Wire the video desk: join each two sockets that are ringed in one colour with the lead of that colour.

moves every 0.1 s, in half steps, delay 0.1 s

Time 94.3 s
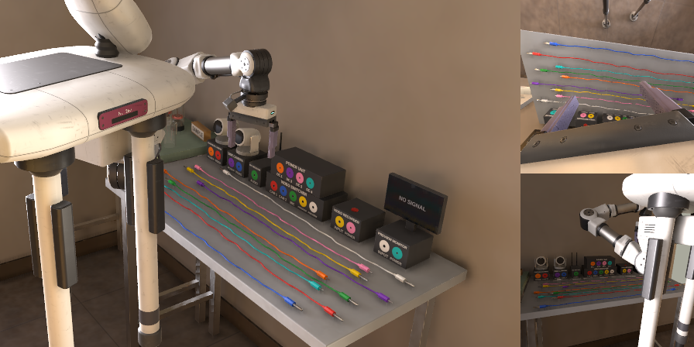C524 R503650612501600499414501550110e444620676

hold
hold
hold
hold
R500504500
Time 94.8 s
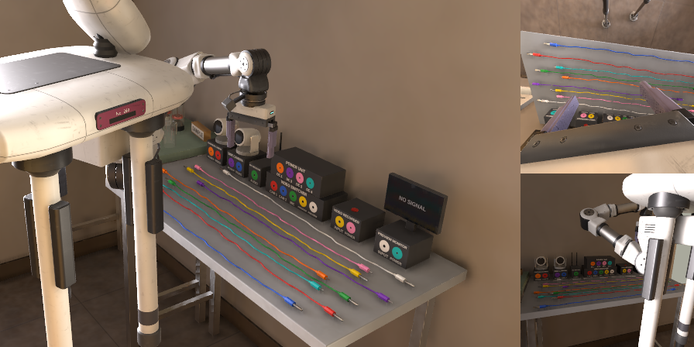C524 R503650612501600500414501551110e444620676

R500518500e500518500
R500532500e500532500
R500534500e500536500
R500524500e500526500
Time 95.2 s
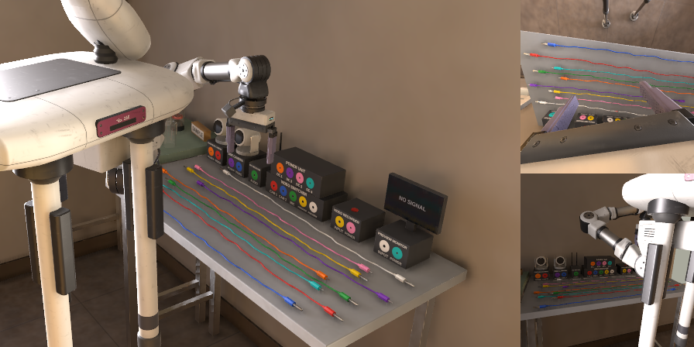C524 R503655612501600499414501551110e444624676

R500510500
hold
hold
hold
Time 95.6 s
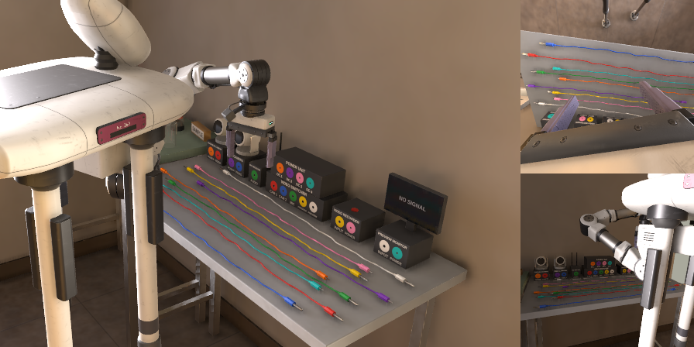C524 R503657612501600500414501551110e444627676

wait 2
R500500496498496500500
R499502492494492501500
R497502488488488499500
R496502482484484500500
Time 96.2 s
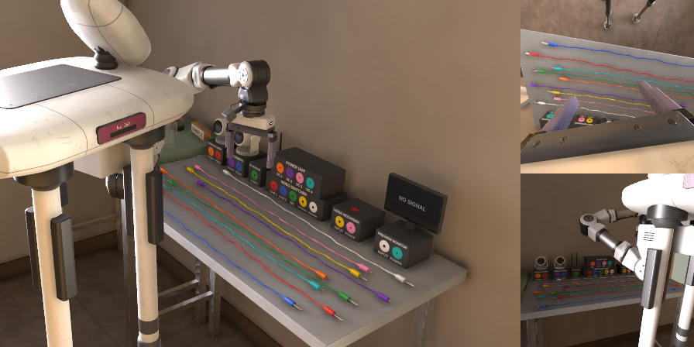C524 R503657611501600497412502547110e444627676

R495502474480480502500
R494500466476476505500
R493498458470470505500
R492494449467466508500
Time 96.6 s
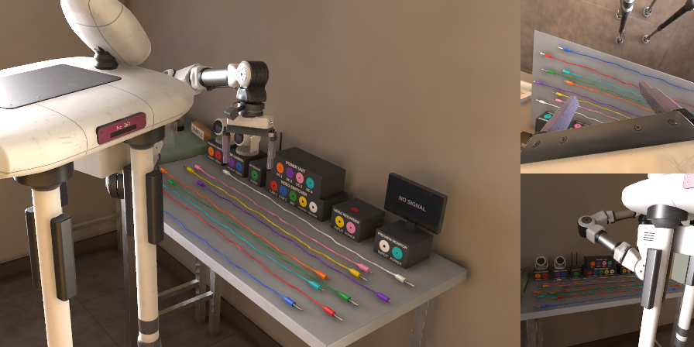C524 R502657605501598481405507531110e442630677

R491488439461462512500e483508506
R490482429456458519500e478504504
R489472423453452525500e478504504
R493462420447448532500e480506504
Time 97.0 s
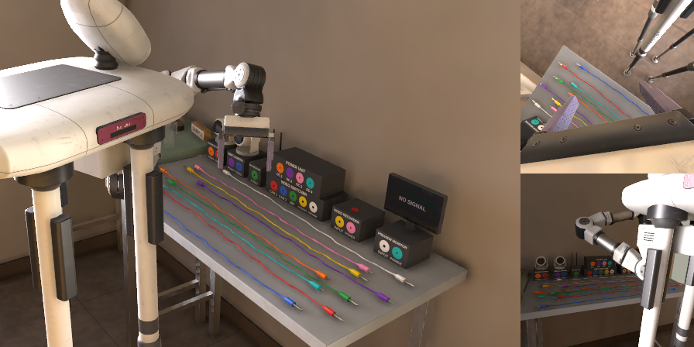C524 R500654591500588452400500500110e438631679

R497450422444444538500e478508504
R504438425441442547500e476506505
R511428432438440555500
R522420445435438564500
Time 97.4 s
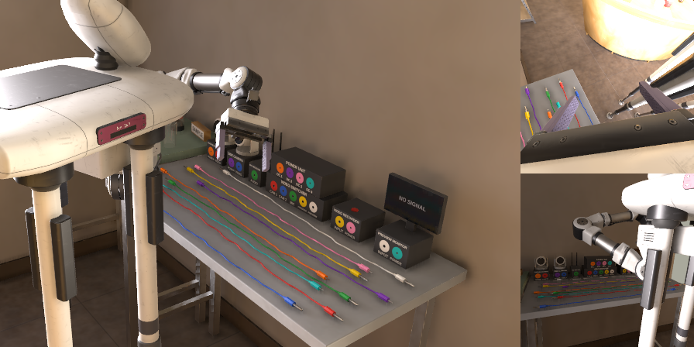C524 R500643574503561421413462467110e433632679

R534414460431438570500
R546412479428438578500
R558416500425438585500
R571424520419440589500e472514505
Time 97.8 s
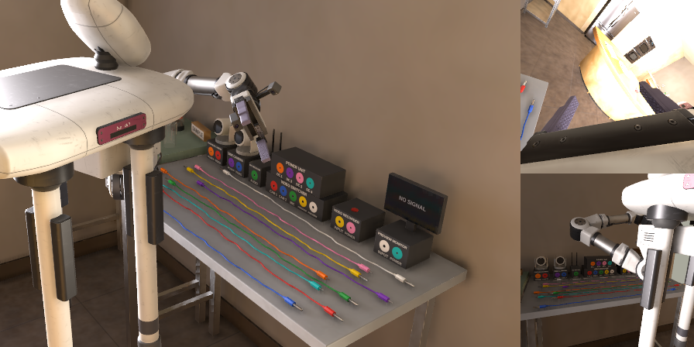C524 R508624567522522405466410472110e428632680

R581438541416442592500e474514505
R585458563412444596500e472512503
R588480583410446597500
R583506599406446595500
